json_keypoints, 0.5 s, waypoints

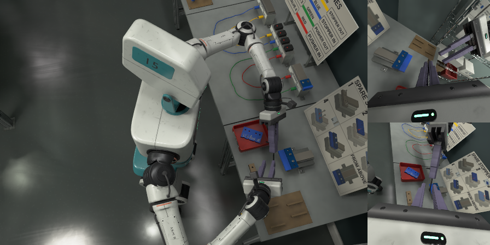R 439 -88 200, 22 78 -59, 93 0 36, 24. L 456 -18 189, 20 -74 -65, -56 -63 54, 4. Base. Camera 205 -489 1432, -9 39 -92, 99 17 -3
{"right": {"points": [413.0, -181.6, 270.1, 418.8, -88.1, 192.1, 459.8, -87.9, 207.6]}, "left": {"points": [431.7, 70.7, 266.2, 449.2, -25.2, 195.2, 462.8, -10.0, 182.1]}, "base": [0.0, 0.0, 0.000]}

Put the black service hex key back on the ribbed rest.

{"right": {"points": [413.9, -177.5, 266.3, 419.5, -83.8, 188.4, 460.4, -83.6, 204.0]}, "left": {"points": [418.3, 76.9, 255.5, 438.5, -22.5, 190.6, 449.3, -10.2, 178.4]}, "base": [-0.2, 0.0, 0.000]}
